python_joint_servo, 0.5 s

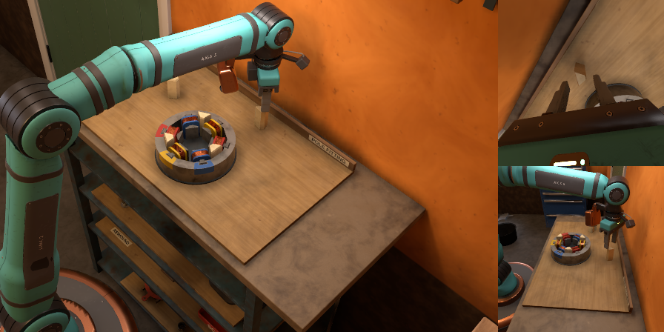R joints -10 9 89 0 82 -148, 743 124 112, 0 0 -100, -37 -93 0, 46. Camera 119 -855 1197, 34 56 -76, 88 -47 5
arm.servo_j([-0.181, 0.161, 1.548, 0.000, 1.428, -2.582])
arm.gripper.move(0.046)

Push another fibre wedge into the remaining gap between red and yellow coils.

arm.servo_j([-0.180, 0.165, 1.586, 0.000, 1.387, -2.591])
